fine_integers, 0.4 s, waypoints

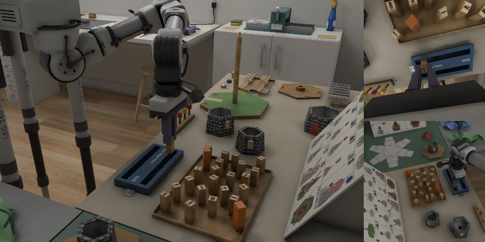R 603 -26 74, 1 0 -100, 3 -100 0, 15. Camera 987 -705 495, -41 80 -43, 89 46 0
60260,-2634,7403,31403,506,144,1484

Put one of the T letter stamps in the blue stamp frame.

60188,-2264,5833,31384,420,80,0
